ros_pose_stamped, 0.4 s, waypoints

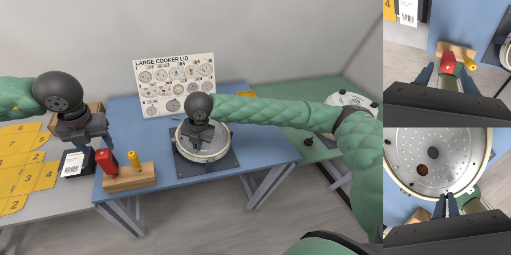R 531 -101 133, 1 0 -100, -52 -85 0, 8. L 493 215 251, 0 0 -100, 6 -100 0, 62. Base. Head -10 48. Camera 140 -12 689, 66 -11 -74, -17 -99 0
right_pose: {position: {x: 0.5310, y: -0.1014, z: 0.1330}, orientation: {x: 0.963, y: -0.269, z: 0.003, w: 0.001}}
right_gripper: {position: 0.0077}
left_pose: {position: {x: 0.4925, y: 0.2149, z: 0.2506}, orientation: {x: 1.000, y: 0.028, z: 0.001, w: 0.002}}
left_gripper: {position: 0.0622}
base: {forward: 0.0000, left: 0.0000, turn_left: 0.000}
head: {pan: -0.169, tilt: 0.831}

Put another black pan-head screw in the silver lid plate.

right_pose: {position: {x: 0.5328, y: -0.1010, z: 0.1307}, orientation: {x: 0.963, y: -0.269, z: 0.003, w: 0.002}}
right_gripper: {position: 0.0000}
left_pose: {position: {x: 0.4926, y: 0.2146, z: 0.2506}, orientation: {x: 1.000, y: 0.028, z: 0.002, w: 0.001}}
